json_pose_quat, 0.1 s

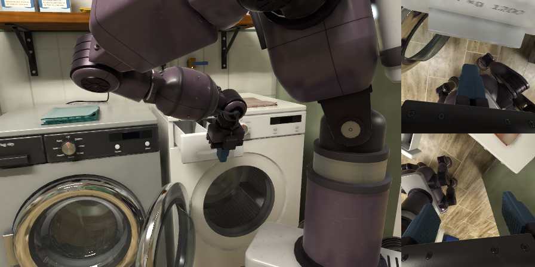R 308 -453 1127, 0 0 -100, 0 -100 0, 94. L 369 -98 773, 28 -26 -92, -71 -71 -1, 0. Camera 19 667 1056, 47 -85 -25, -88 -48 -3
{"right": {"position": [0.308, -0.453, 1.127], "rotation": [0.000, 1.000, 0.000, 0.000], "gripper": 0.094}, "left": {"position": [0.369, -0.098, 0.773], "rotation": [0.070, 0.906, -0.375, 0.181], "gripper": 0.000}}

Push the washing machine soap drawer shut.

{"right": {"position": [0.308, -0.454, 1.127]}, "left": {"position": [0.393, -0.121, 0.759], "rotation": [0.071, 0.907, -0.374, 0.181]}}
